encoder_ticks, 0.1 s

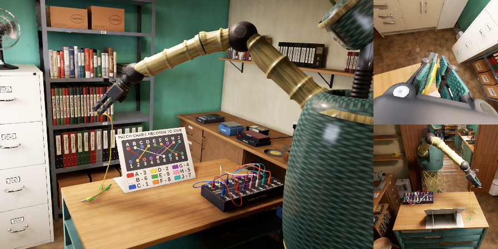R joints 130 4 20 69 0 -23 153, 1054 -29 1259, 59 35 -73, 51 -86 0, 12. Torso joints 748. Camera 12 919 1575, 50 -82 -26, -84 -53 5
3525,2094,2280,2832,2050,1782,3789,12,748

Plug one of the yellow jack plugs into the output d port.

3540,2092,2277,2823,2067,1761,3777,0,748
